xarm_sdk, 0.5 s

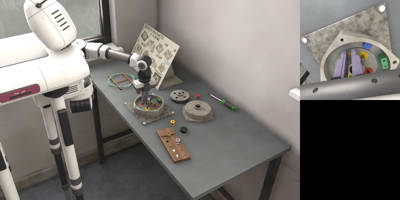R 621 62 43, 0 0 -100, 99 -15 0, 9. Base. Camera -118 -1211 1065, 42 70 -57, 85 -52 0
arm.set_servo_cartesian([620.8, 62.0, 43.1, 179.8, 0.0, 81.5])
arm.set_gripper_position(70)
base.move(0.0, 0.0, 0.0)

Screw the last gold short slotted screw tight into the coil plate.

arm.set_servo_cartesian([620.5, 60.8, 42.0, 179.9, -0.1, 15.9])
arm.set_gripper_position(0)
